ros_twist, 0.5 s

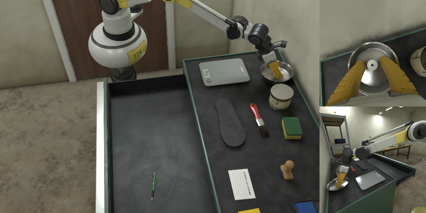R 891 188 881, 38 30 -88, 62 -79 0, 45. Camera 1315 -1129 2082, -46 50 -74, 78 62 -6

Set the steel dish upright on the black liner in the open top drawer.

twist: {linear: {x: -0.023, y: -0.019, z: 0.056}, angular: {x: -0.29, y: -0.12, z: 0.32}}
gripper: {position: 0.044}
